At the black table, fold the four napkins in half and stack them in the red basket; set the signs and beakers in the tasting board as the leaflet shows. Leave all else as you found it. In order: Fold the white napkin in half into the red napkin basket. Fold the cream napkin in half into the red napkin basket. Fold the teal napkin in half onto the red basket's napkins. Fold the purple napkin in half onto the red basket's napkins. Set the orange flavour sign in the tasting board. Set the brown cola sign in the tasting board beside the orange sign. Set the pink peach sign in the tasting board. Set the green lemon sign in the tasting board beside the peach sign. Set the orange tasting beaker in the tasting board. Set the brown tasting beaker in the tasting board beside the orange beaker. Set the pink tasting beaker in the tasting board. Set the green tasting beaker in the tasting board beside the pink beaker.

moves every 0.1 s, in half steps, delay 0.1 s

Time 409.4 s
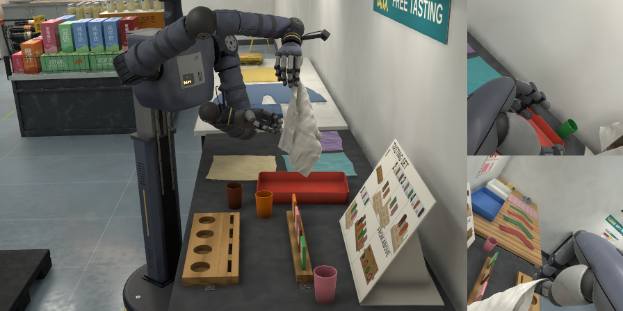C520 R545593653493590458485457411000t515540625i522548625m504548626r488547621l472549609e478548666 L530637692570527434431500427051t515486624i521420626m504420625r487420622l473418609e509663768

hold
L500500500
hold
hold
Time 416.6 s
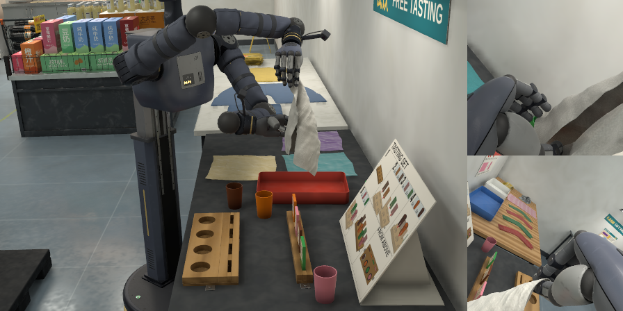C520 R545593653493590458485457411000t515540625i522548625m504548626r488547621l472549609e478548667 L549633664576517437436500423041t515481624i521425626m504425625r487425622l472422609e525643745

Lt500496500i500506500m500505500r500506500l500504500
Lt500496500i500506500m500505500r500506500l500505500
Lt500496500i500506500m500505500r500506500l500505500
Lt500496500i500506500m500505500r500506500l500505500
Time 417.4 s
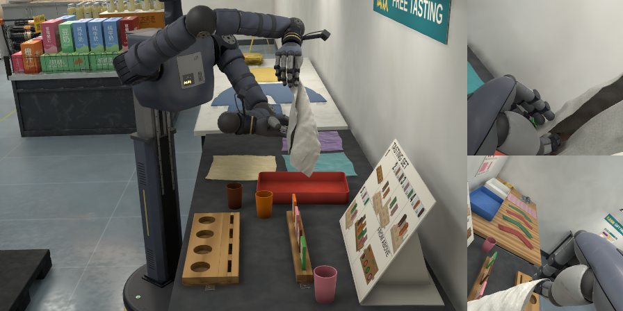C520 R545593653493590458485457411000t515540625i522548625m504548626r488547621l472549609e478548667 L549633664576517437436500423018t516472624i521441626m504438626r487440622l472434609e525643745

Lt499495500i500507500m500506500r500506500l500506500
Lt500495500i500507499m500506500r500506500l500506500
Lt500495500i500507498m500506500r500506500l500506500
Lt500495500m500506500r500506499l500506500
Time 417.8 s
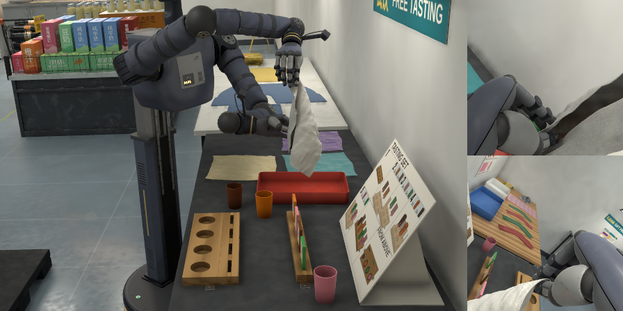C520 R545593653493590458485457411000t515540625i522548625m504548626r488547621l472549609e478548667 L549633664576517437436500423004t515466625i521449626m504445626r487448622l472441609e525643745

Lt500494500m500506500l500506500
Lt500493499l501506500
Lt500491499m500503499
Lt501491497m500503498
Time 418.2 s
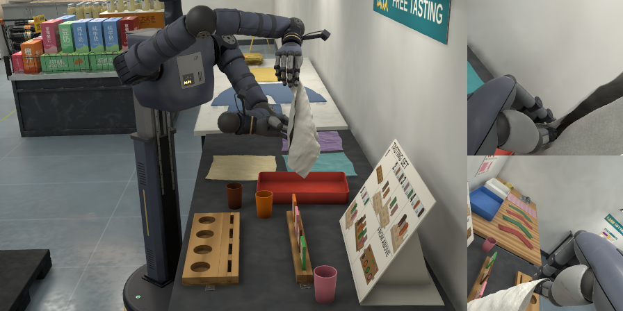C520 R545593653493590458485457411000t515540625i522548625m504548626r488547621l472549609e478548667 L549633664576517437436500423000t515463625i521450626m504451627r487453621l472449610e525643745

Lt501485495i499508497m501505497
Lt502479491i498512495m501507496
hold
hold
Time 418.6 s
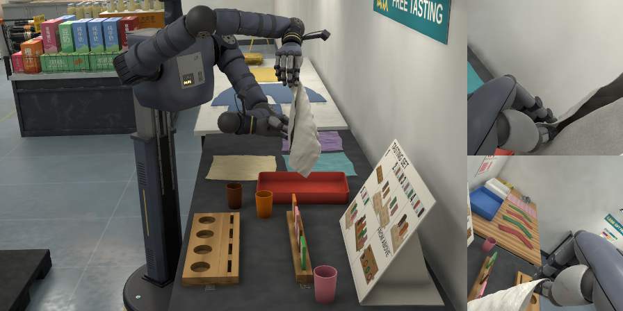C520 R545593653493590458485457411000t515540625i522548625m504548626r488547621l472549609e478548667 L549633664576517437436500423000t515462625i521449626m504452626r487453621l473451610e525643745

Lm501506497
hold
hold
Lt503478492
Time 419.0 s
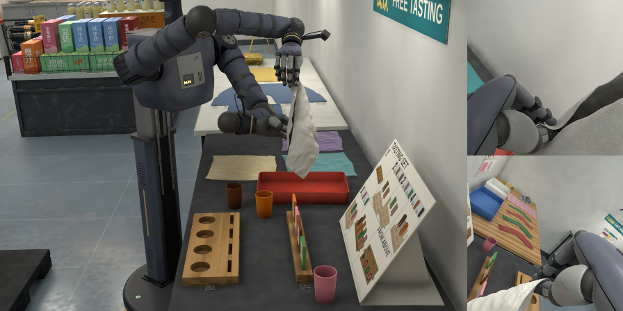C520 R545593653493590458485457411000t515540625i522548625m504548626r488547621l472549609e478548667 L549633664576517437436500423000t514462625i520449626m504452626r487453621l473451610e525643745

hold
hold
hold
hold
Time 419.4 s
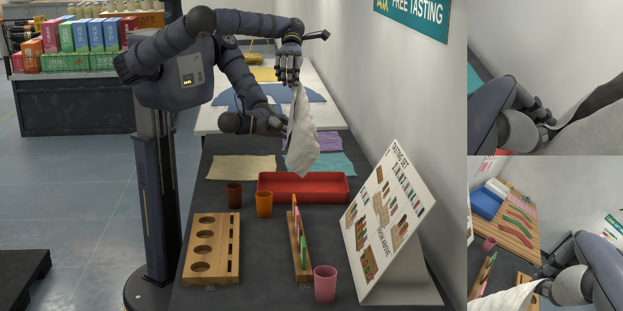C520 R545593653493590458485457411000t515540625i522548625m504548626r488547621l472549609e478548667 L549633664576517437436500423000t514462625i520449626m504452626r487453621l473451610e525643745

hold
hold
hold
hold
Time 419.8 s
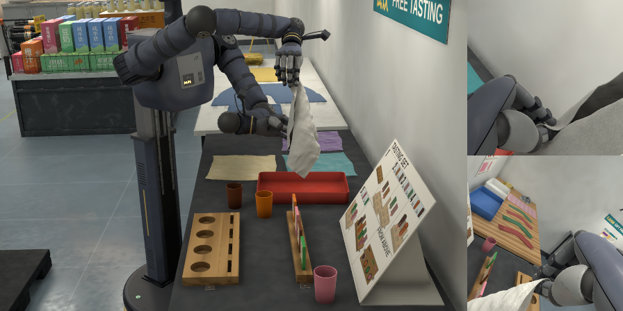C520 R545593653493590458485457411000t515540625i522548625m504548626r488547621l472549609e478548667 L549633664576517437436500423000t514462625i520449626m504452626r487453621l473451610e525643745

hold
hold
hold
hold
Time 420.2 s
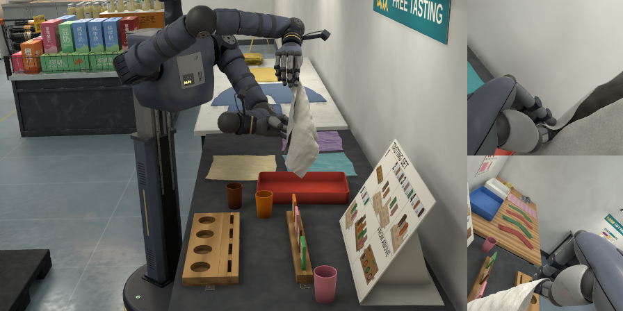C520 R545593653493590458485457411000t515540625i522548625m504548626r488547621l472549609e478548667 L549633664576517437436500423000t514462625i520449626m504452626r487453621l473451610e525643745

hold
hold
hold
hold
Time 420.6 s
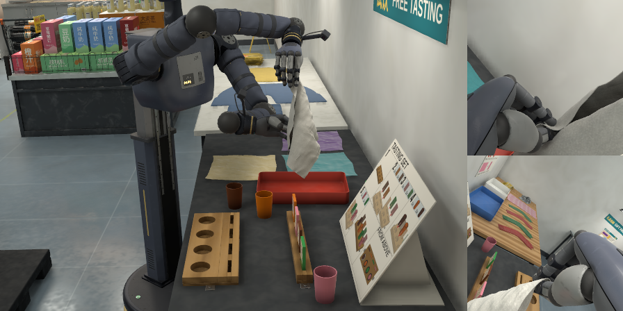C520 R545593653493590458485457411000t515540625i522548625m504548626r488547621l472549609e478548667 L549633664576517437436500423000t514462625i520449626m504452626r487453621l473451610e525643745

hold
L501498502498502501500
L504498502498506501500e516496508
R498500504503500500500 L508500504501512502500
L511500507502518503500e519510531
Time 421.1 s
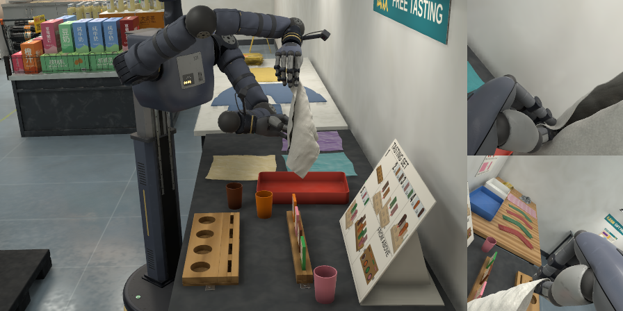C520 R545593653493590458485457411000t515540625i522548625m504548626r488547621l472549609e478548667 L549633664575517436435499424000t514462625i520449626m504452626r487453621l473451610e527643746

R496500505502498499500 L516500511501524504500e514524547
R495500506 L519498511501528504500e515528559
R493500508502498499500 L521498511501532504500
R496502508503498500500 L521498511501532504500
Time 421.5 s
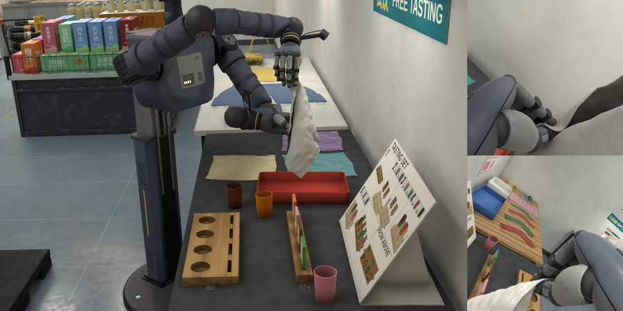C520 R544593654493591459486458410000t515540625i522548625m504548626r488547621l472549609e478547666 L552633665564520426425498434000t514462625i520449626m504452626r487453621l473451609e531647755

R498502507503496500500 L520498510501532502500
R496502508503496500500 L522498508502532503500
R493502508e493492498 L522498508502532503500
R493504508503498500500e494488502 L519496508504532502500
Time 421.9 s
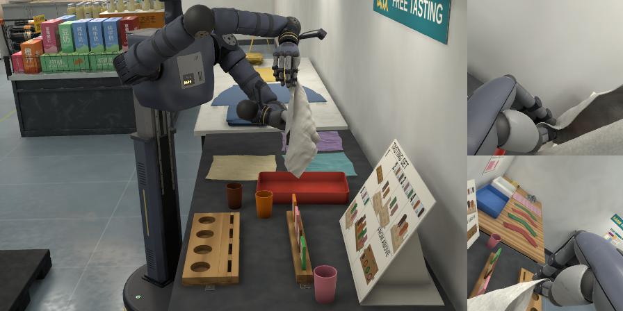C520 R544594656494592460488460409000t515540625i522548625m504548626r488547621l472549609e477547665 L556633667542523412410497457000t514462625i520450626m504452626r487453621l473451609e539647768

R493504508504496499500e492486503 L520496510504532502500
R495504506e491486505 L520496510504532502500
R495504506503498500500e494486505 L521496507506532501500
R495506509504496499500e492486503 L519496505507532499500
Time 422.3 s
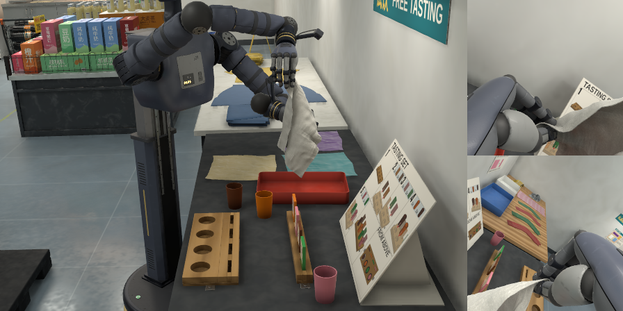C520 R542594658496592462490462408000t515540625i522548625m504548626r488547621l472549609e475544666 L559632668519526405402496479000t514463625i520450625m504452626r487453621l473451609e547644780

R495506509504496499500e492486503 L519496505507532499500
R493506508503496500500e492488503 L518494507509530498500
R493506508503496500500 L519494505509530495500
R492506509504496499500 L518496504511530494500
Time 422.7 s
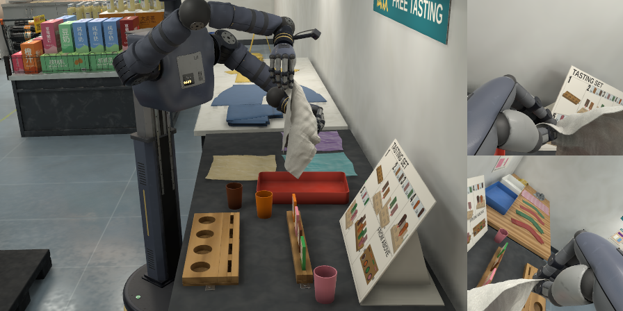C520 R541596660497593464492464407000t515540625i522549625m504548626r488547621l472549609e474541667 L563631669497531405400497502000t514463625i520450625m504452626r487453621l473451609e555635791

R493506508504496499500 L517496502514530495500e535442529
R493506508 L514494502514528495500e533438523
R493508508503498500500 L513492500515528493500
R492508509506496501500 L513494500515528493500
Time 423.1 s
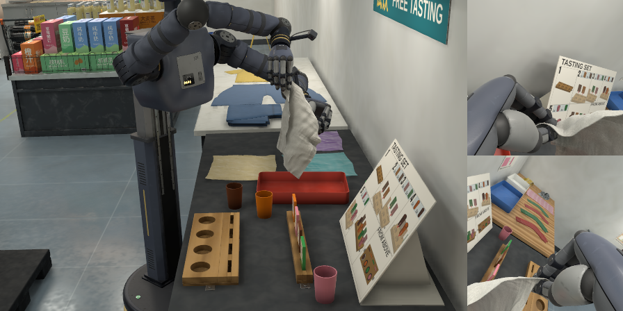C520 R540597661498594467495466406000t515540625i522549625m504548626r488547621l472549609e473541666 L565631670479539411403500523000t514463625i520450625m504453625r487453621l473451609e562624797

R493510508 L513492500515528493500
R492510506503496500500 L512492499517528492500
R493510508503496500500 L512492499515528491500
R493508508504496499500 L510492500517526492500
